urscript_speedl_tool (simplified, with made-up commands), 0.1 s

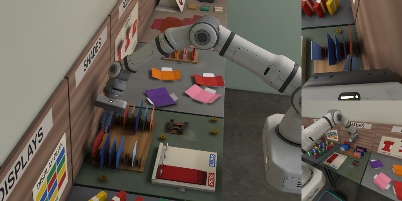R -126 960 1398, -22 84 -50, -96 -12 23, 2. Base. Camera 1067, 3 51 86, 100 -5 0

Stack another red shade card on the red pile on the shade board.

speedl(in_tool([0.089, -0.026, -0.123, 0.04, 0.16, 0.35]), a=5)
rq_move(254)
set_base([0.000, 0.000, 0.00])
